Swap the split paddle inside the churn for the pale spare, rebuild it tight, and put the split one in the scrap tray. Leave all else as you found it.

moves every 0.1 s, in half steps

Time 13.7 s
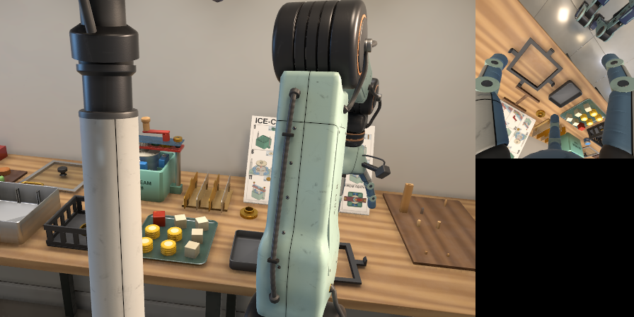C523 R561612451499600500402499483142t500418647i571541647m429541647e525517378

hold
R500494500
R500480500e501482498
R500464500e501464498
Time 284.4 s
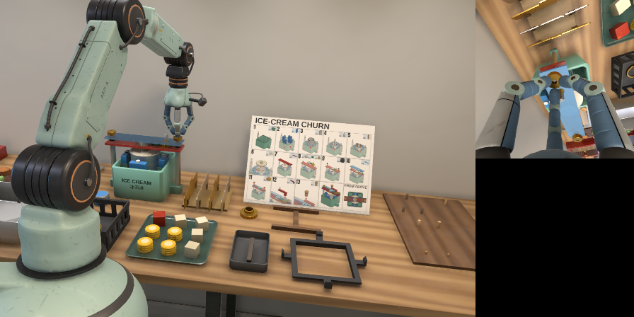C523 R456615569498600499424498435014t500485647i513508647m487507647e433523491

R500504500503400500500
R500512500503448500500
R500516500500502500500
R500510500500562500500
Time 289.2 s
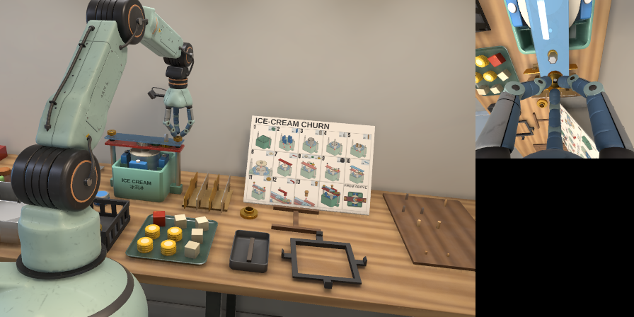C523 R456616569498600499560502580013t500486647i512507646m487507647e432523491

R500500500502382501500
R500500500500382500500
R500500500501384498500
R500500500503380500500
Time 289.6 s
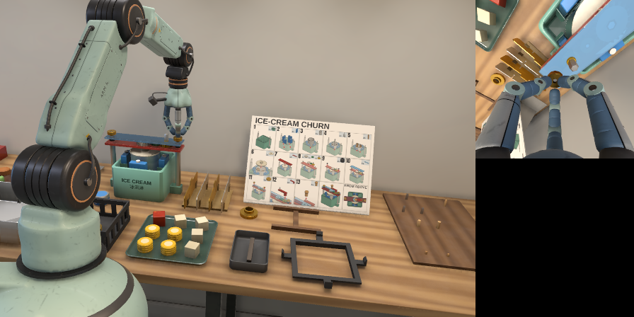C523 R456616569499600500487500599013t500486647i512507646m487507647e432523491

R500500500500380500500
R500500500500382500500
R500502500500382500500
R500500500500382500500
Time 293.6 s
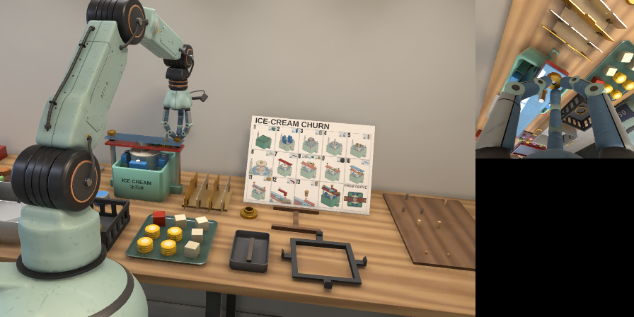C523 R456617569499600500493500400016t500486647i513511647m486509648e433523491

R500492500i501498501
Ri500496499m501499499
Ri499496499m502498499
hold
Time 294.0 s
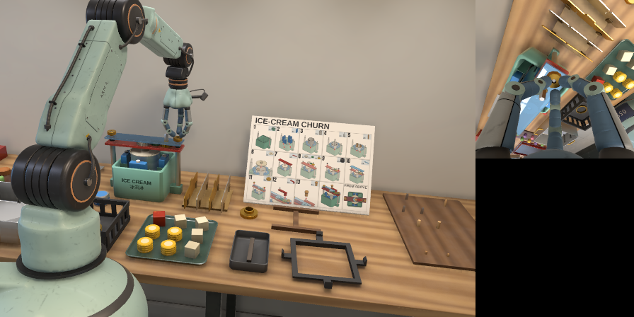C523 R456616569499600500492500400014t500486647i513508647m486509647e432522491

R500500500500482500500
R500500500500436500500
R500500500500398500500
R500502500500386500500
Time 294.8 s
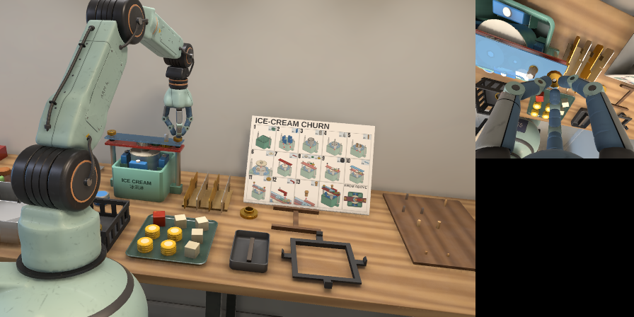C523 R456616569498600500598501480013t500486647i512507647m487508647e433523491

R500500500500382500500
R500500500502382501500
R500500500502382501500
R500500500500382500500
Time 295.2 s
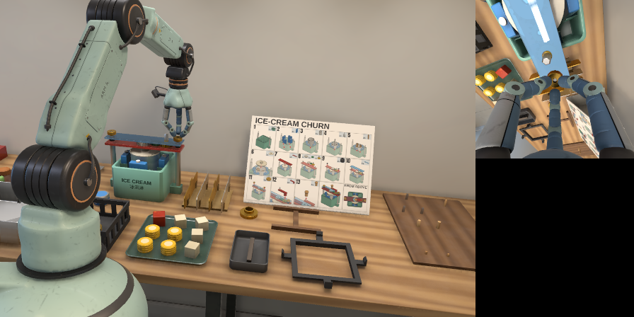C523 R456616569498600500577502564013t500486647i512507647m487508647e433523491

R500500500500382500500
R500500500500380500500
R500500500502382501500
R500500500502382501500
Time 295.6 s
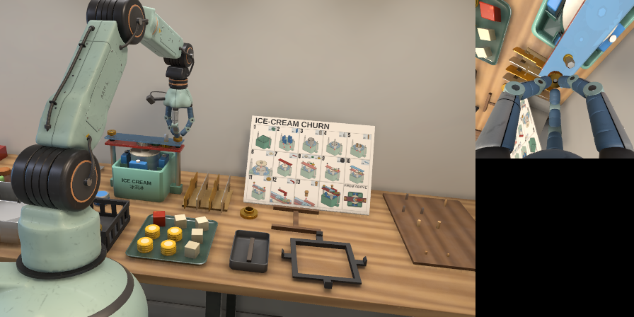C523 R456616569498600499508501600013t500486647i512507647m487508647e433523491

R500500500501384498500
R500500500501382498500
R500500500500382500500
R500500500500380500500
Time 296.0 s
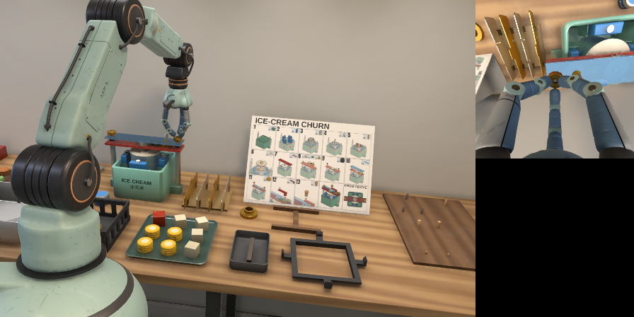C523 R456616569499600499420499560013t500486647i512507647m487508647e432523491

R500502500500382500500
R500500500502382501500
R500500500502382501500
R500500500500382500500
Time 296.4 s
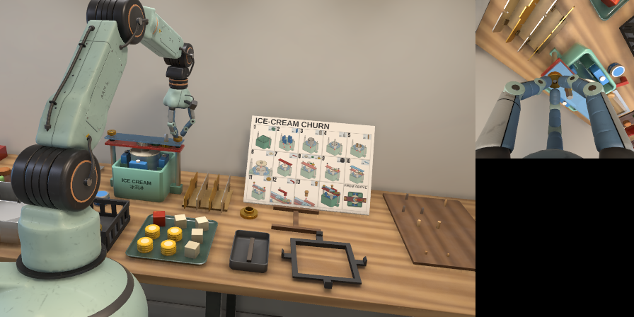C523 R456616569498600500403498475013t500486647i512507647m487508647e433523491

R500500500500382500500
R500500500502382501500
R500504500503400500500
R500512500501446498500
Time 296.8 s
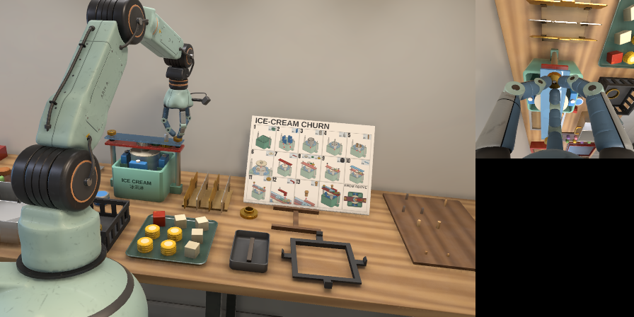C523 R456617569498600500449499414013t500486647i512507647m487508647e433523491

R500516500500502500500
R500510500500564500500
R500510500498604499500m500499500
R500510503497620500500
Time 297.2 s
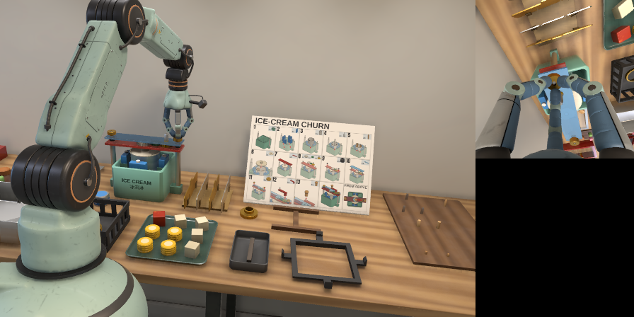C523 R456617569499600499413498451012t500486647i512506646m488508646e433523491

R500510503499622502500i500502501
R502510501500620500500
R502510501498622499500i501503501m498498501
R502510501498620499500
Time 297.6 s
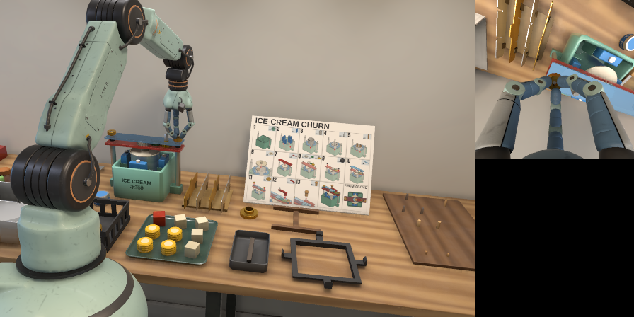C523 R456617569498600500407499537012t500486647i512506646m489508646e433523491

R502510501498622499500i501503501m497498501
R502510501497622500500i501503501m497498501
R502510501499620502500
R503510500498622499500m496498502
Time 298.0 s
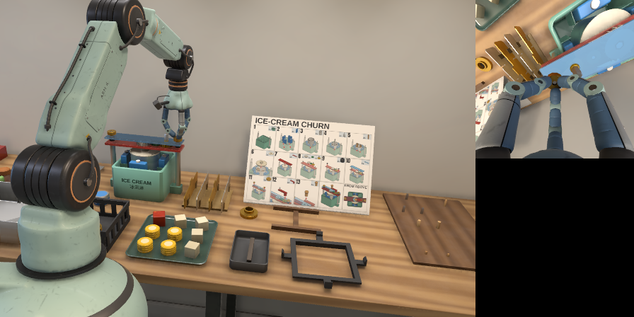C523 R456617569498600500472500596011t500486647i513506646m490507646e433523491

R503508500498622499500i501504502m495498502
R503508500497620500500
R501508498499622502500m494498502
R501510498498622499500
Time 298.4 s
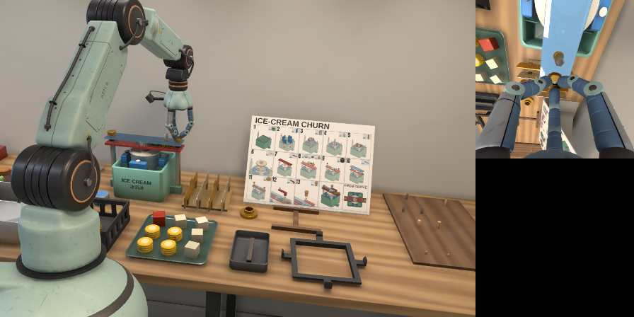C523 R456617569498600500557501582011t500486647i512507646m489506646e433523491

R501510498498622499500m494500502
R501510498497622500500
R501510498499620502500m494501502
R501510498499622502500m494502503
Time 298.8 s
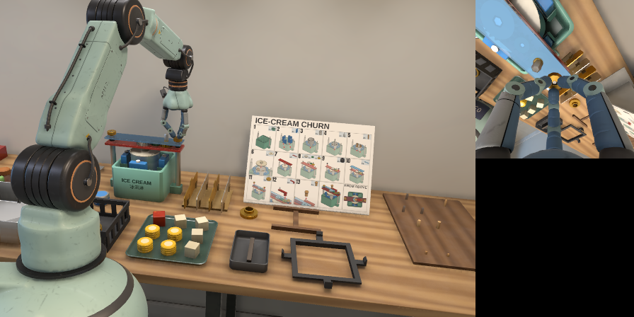C523 R456617569499600500600501506011t500486647i512507646m488505646e433523491

R501510498497622500500
R501510498497620500500i502504503
R501510498497620500500i502505503m494502503
R500510497499620502500
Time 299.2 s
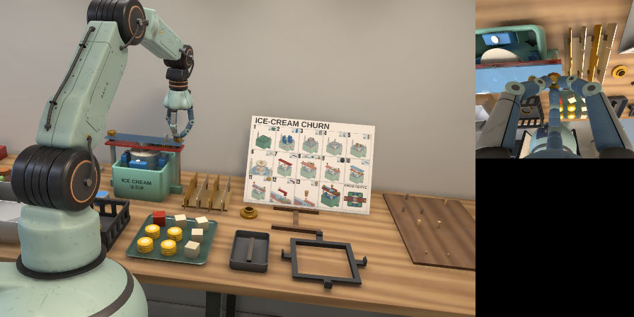C523 R456617569499600500575501433012t500485647i512506646m488507647e433523491

R498510499499620502500i503505502m494502502
R498510499497620500500i503506502
R498508499497604500500m494501502
R498500499500558500500i502507502
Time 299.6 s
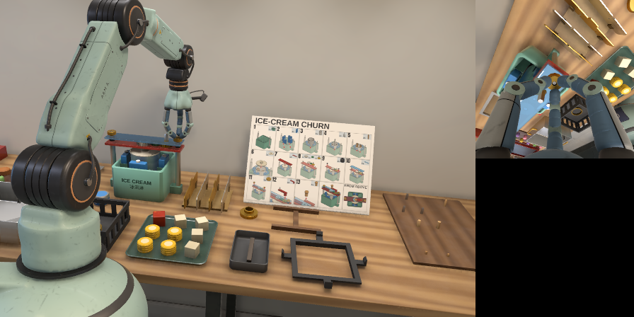C523 R456617569498600500496499400014t500486647i512507647m486508647e433523491

R498494499i502507502
R498494499i501502501
R500496500i499497499m503500499
Ri499496498m505499498
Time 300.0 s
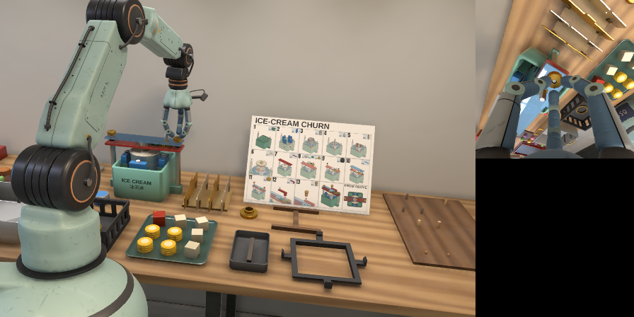C523 R456616569499600500492500400017t500486647i514510648m483508648e432523491

Ri499496498
R500500500500482500500i499498499m503499499
R500500500500438500500
R500500500500402500500
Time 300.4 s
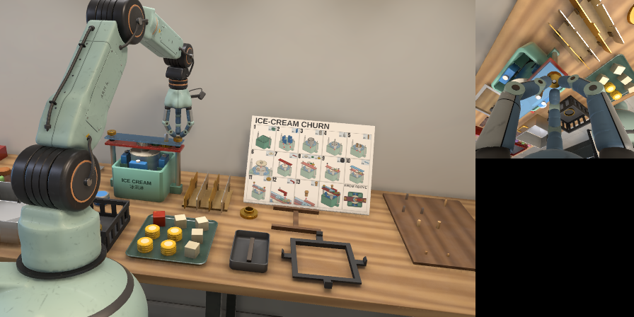C523 R456616569499600500523500403013t500486647i513507646m487507647e433523491

R500500500500388500500
R500500500500386500500
R500500500500386500500
R500500500502388501500
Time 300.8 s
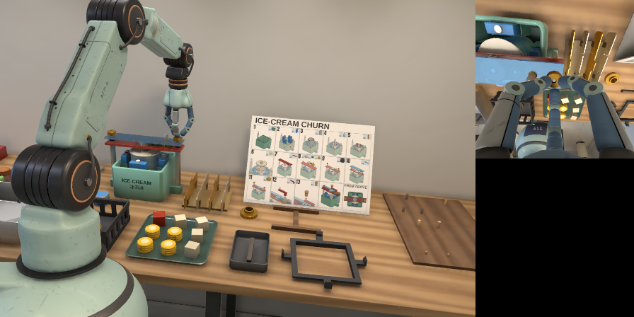C523 R456616569499600499589501454013t500486647i513507646m487507647e432523491

R500500500502386501500
R500500500500384500500
R500502500500386500500
R500502500502388501500
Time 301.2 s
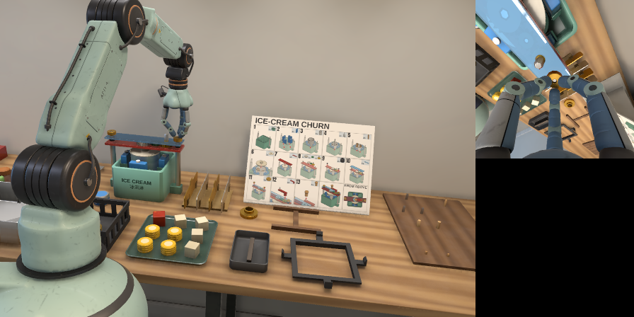C523 R456616569499600499592502538013t500486647i513507646m487507647e433523491

R500500500502386501500
R500498500500386500500t500491500i508504500m492505500
R500500500500384500500t500489500i509505500m491505500
R500502500500404500500
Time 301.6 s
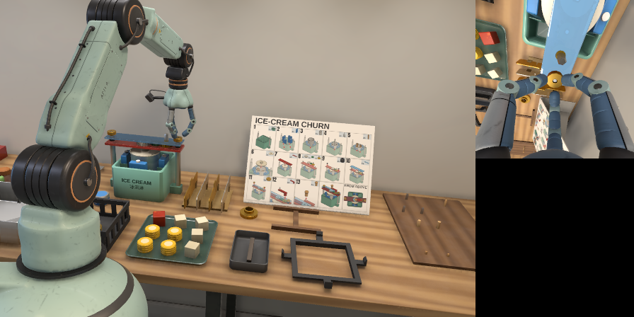C523 R456616569498600499532501595028t500477647i519511646m481511647e433523491

R500502500500450500500
hold
hold
R500504500
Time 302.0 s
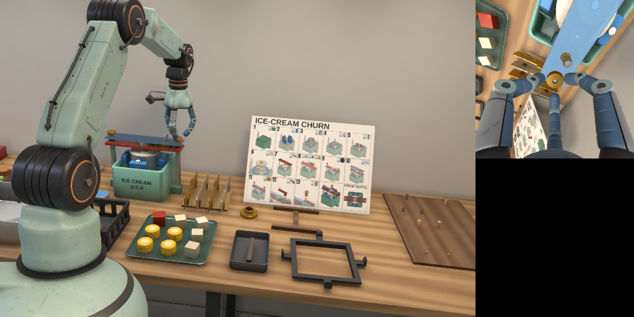C523 R456617569499600499519501598034t500475647i521512646m479512647e433523491

R500510500
R500516500
R500516500
R500514500t500506500i496498500m505498500
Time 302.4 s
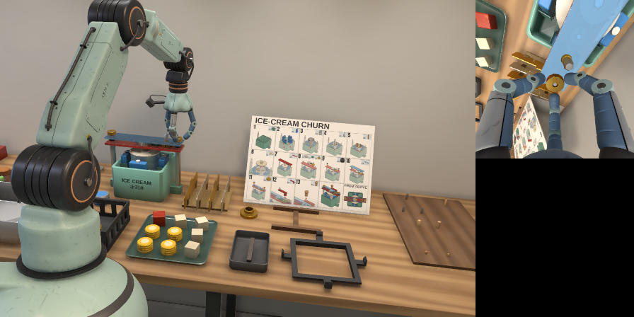C523 R456620569499600499520501598033t500475647i521512647m479512647e433524492

R500510500
Rt500506500i496498500m505497500
Rt500502499i498499499m502498499
R500500500500512500500t500506497i492495496m508495496
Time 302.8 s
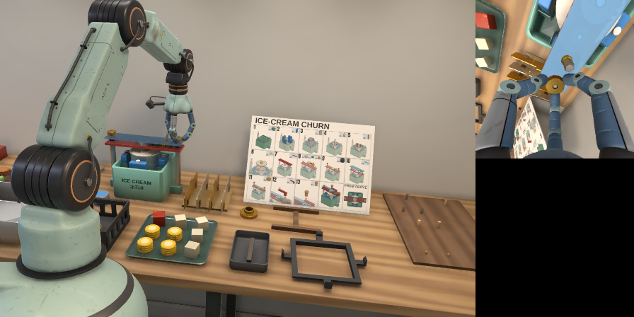C523 R456620569499600499521501598026t500480647i519511647m482511647e433524492

R500500500500546500500t500511494i486492492m514492492
R500500500500572500500t500513494i484491492m516490491
R500500500500580500500
R500498500500582500500m513489492
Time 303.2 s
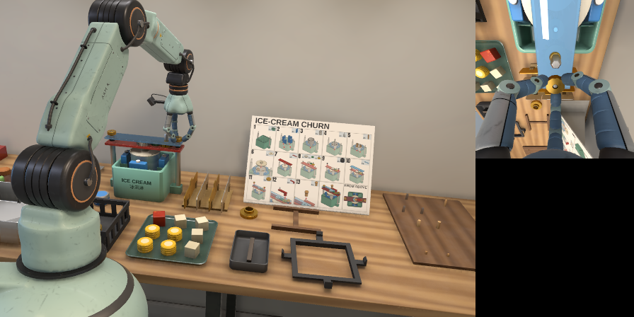C523 R456621569498600499561502579023t500481646i519509646m485511646e433524492

R499498502500584500500i483494492
R499498502500572500500i482495492m511488493
R500500503500538500500i480498492
hold
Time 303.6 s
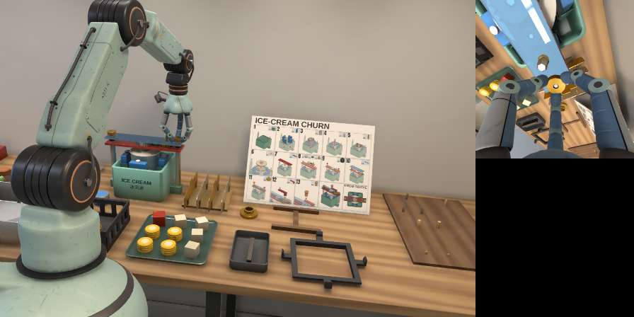C523 R456621569498600499591502542023t500481646i521506646m486511645e433524492

hold
R500500500i479500492m509488494
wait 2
R502500501i479501491m509487493
Rt501511495i480499492m510489494
Rt500505498i491499497m504494497
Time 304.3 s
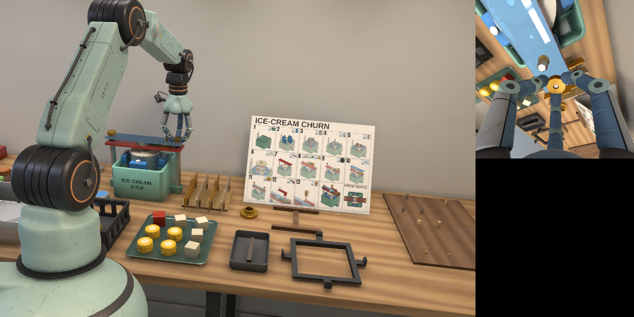C523 R456621569498600499590502543023t500481646i520507646m486511646e433524492

R502500504t500499500i501500500m500501500
Rt500498500i502501500m498501500
Rt500497500i504503500m497502500
Rt500497499m497502500
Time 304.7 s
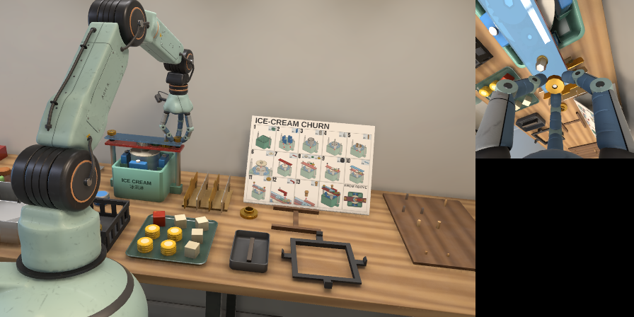C523 R456621569498600499591502542030t500477647i523508646m483512646e433524492

Ri501501500
hold
Rt500499500i499502500m498500500
R500498500t500499501i499503501m497500501
Ri499503501
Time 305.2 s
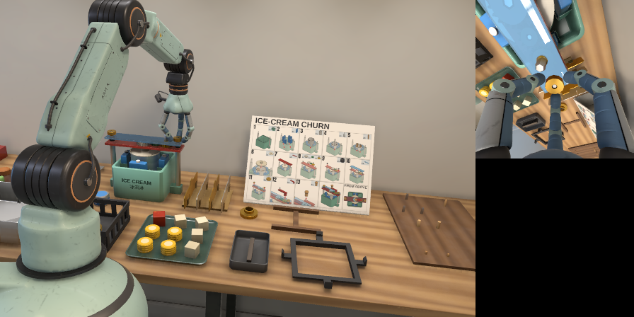C523 R456620569498600499591502542034t500475646i523511646m480513646e433524492

R500492500i499502500
R500480500m499500500
R497462497i500501500m499500500
R491448498500498500500i499501500m500499500
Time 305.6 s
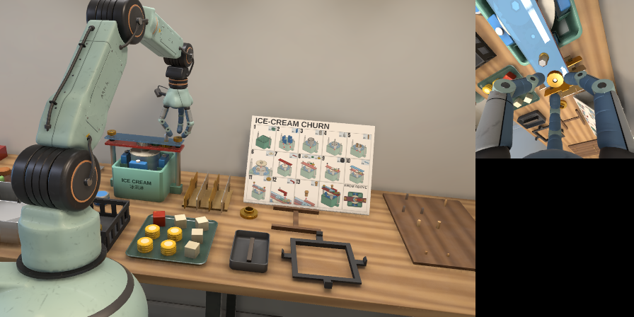C523 R455614569498600499591502542035t500474647i522512646m478513647e432523491

R473452495499490502500
R448468490496480505500
R421488485495470509500
R404504480494462510500
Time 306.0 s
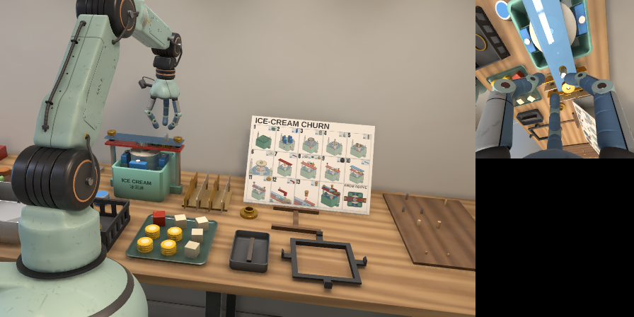C523 R442609566494600496581507558034t500474647i522513646m479512647e428519488

R394512479491456511500
R391516480489456509500
R391518480489458509500
R389518478489458509500
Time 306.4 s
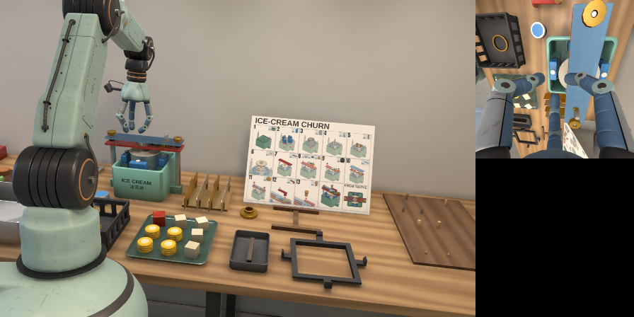C523 R418612562490599486557517580034t500474647i522513646m479512647e420519488

R389522478488458508500
R394528479489458506500
R399542482489460506500
R405562481488464505500
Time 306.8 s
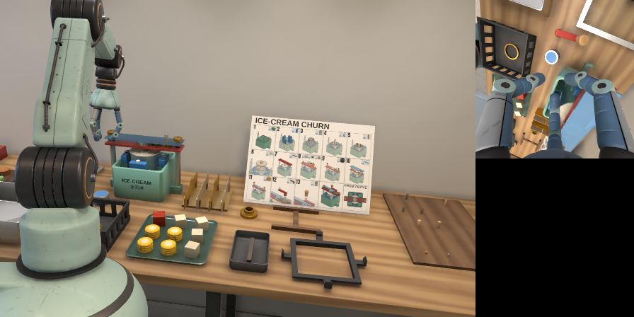C523 R395620557492597475529526592034t500474647i522513646m479512647e411522492

R415580485489468504500
R427590487492472503500
R444592489493478502500
R461592493496484502500
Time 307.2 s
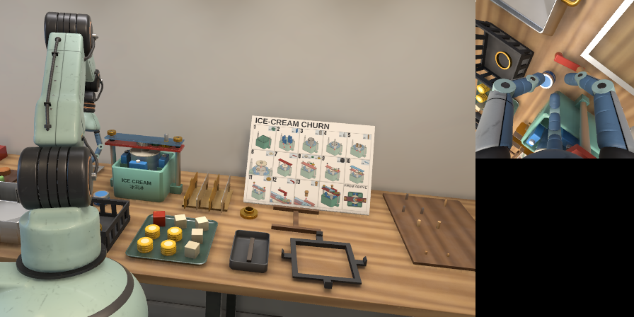C523 R380640554497595468510533594034t500474647i522513646m479512647e402533500

R479574497499492502500
R490548499500496500500
R496524499
R498510499
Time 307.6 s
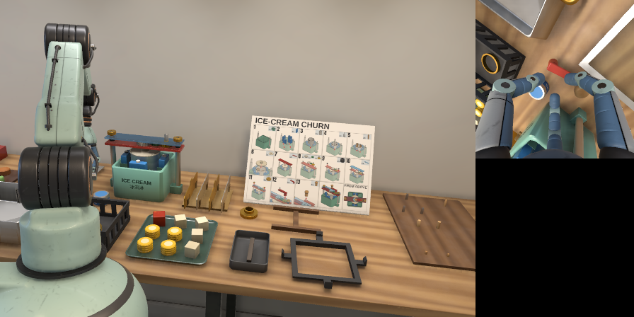C523 R378649553498594467507533594034t500474647i522513646m479512647e399540504

hold
hold
R500500500
R500512494
R499528486
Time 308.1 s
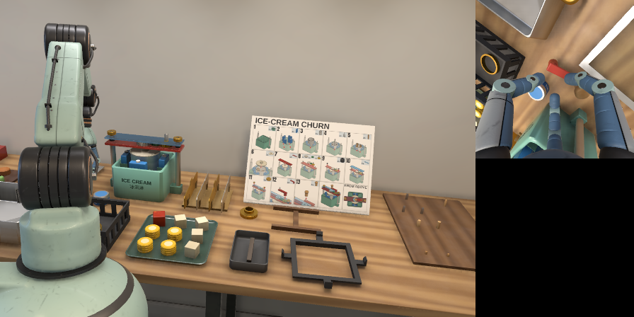C523 R378650553498594467508533594034t500474647i522513646m479512647e399540504

R498548477500500503500
R499562473
R500556479
R498538487
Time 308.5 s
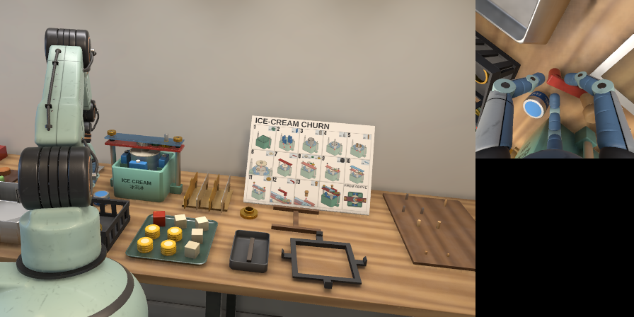C523 R378662548496594467507533594034t500474647i522513646m479512647e398543506

R498518493
R500506497
hold
Rt500506500i495497500m505497500
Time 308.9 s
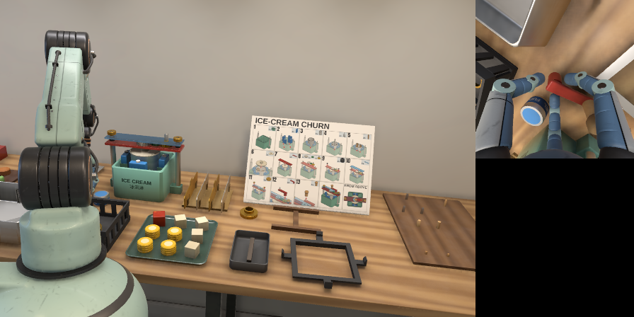C523 R377664547496594467507533594034t500475647i521513646m479512647e398544507

Ri497497500m504498500
Rt500506498i493496497m508496497
Rt500504500i497498500m504498500
Rt500504500i499500500m504498500
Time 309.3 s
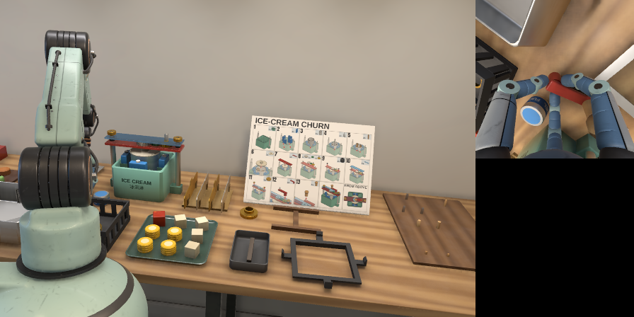C523 R377664547496594467507533594023t500481646i517510646m484510647e398544506

Rt500502499i497498499m503498498
Rt500508496i488493494m512493493
R500500500t500513492i480489488m519489488
Rt500514493i480489488m519490488
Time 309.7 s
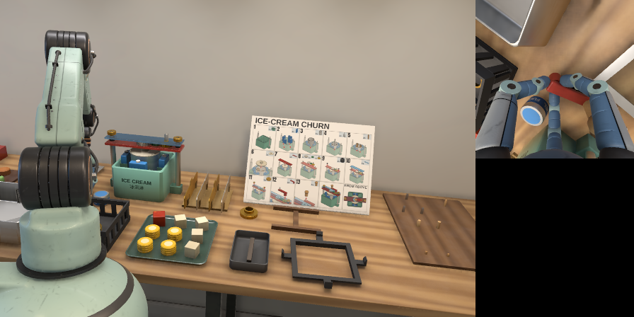C523 R377664547496594467507533594018t500484645i516508645m485508645e398544506

Ri481491489
Rt500512494m519491489
hold
hold
R500488500
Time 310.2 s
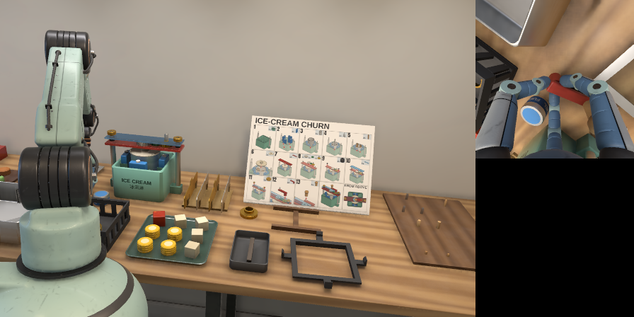C523 R377664547496594467507533594017t500484645i516508645m485508645e398544506

R500472500
R504446501500498500500
R509424502501494498500
R519404506504488498500
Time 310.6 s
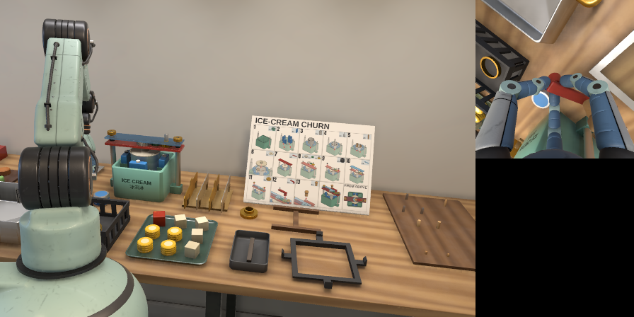C523 R379651547498595468504532595017t500484645i516508645m485508645e399537503

R528392508506484500500
R531386511507480501500
R531390511506480500500
R531390511506480500500
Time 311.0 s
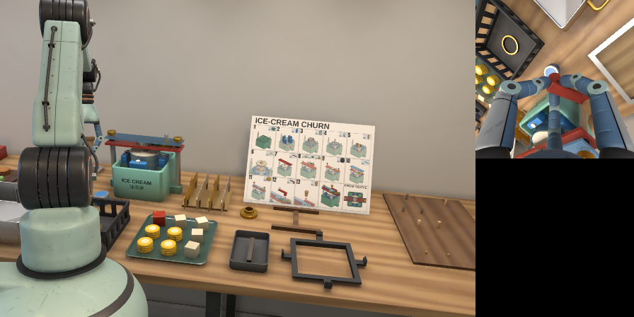C523 R386626550502596473490527596017t500484645i516508645m485508645e403525493

R533394510506480500500i480492489m520492489
R538414511507476501500
R545436515509470502500
R564458521510460504500
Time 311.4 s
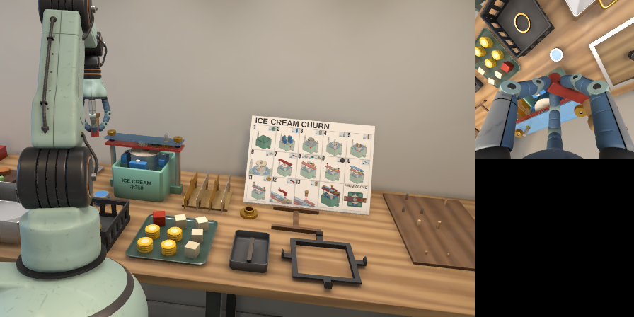C523 R395609553505598481469520593017t500485644i516509645m485508645e407517485

R578474525515450505500
R587486528518446507500
R590488527518444510500
R591488529515442510500
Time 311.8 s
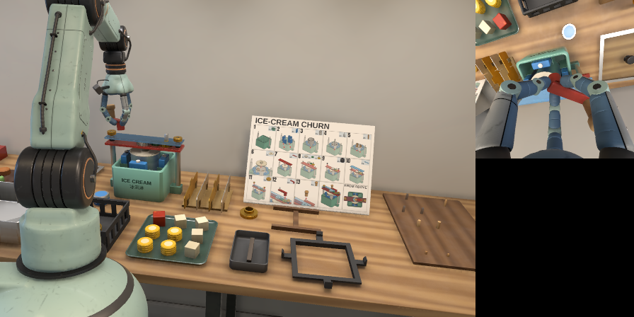C523 R414605560503600495433505574017t500485644i515509645m485508645e415513481

R593488530514442512500
R590490530511442515500
R590490530510442516500t500510495i480491488m521492488
R589490529510446516500
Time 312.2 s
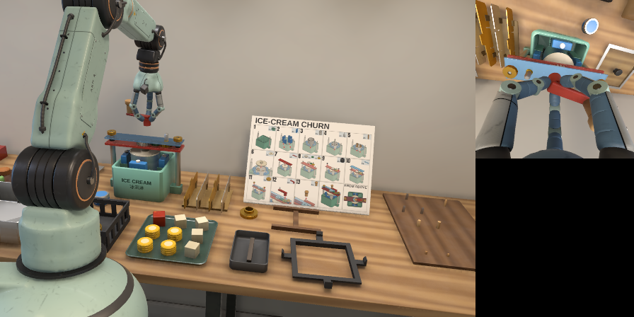C523 R434603566491600502409491540017t500485644i516509645m485508645e423514482

R578492525507452514500
R560504520504462511500
R538518514503474508500
R520524507502486504500
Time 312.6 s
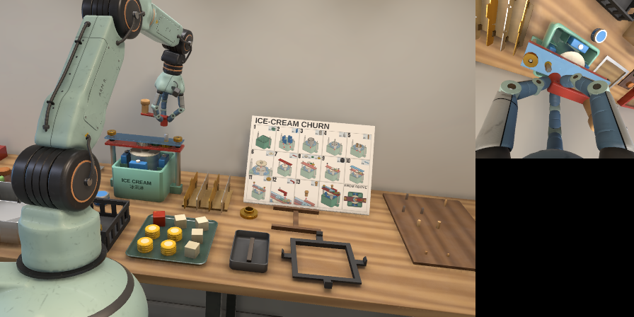C523 R446605570482598502403482515017t500485644i516509645m486508645e431519487

R507524501
R503516500
R500504500
Ri479492488m521493488
hold
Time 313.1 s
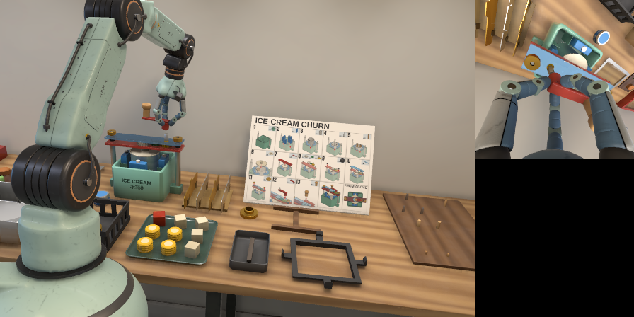C523 R446607570482598502403482515017t500485644i516509645m486509645e432521489

R500500500
R500504500500498497500
R500508503501498493500
R500508503501498493500
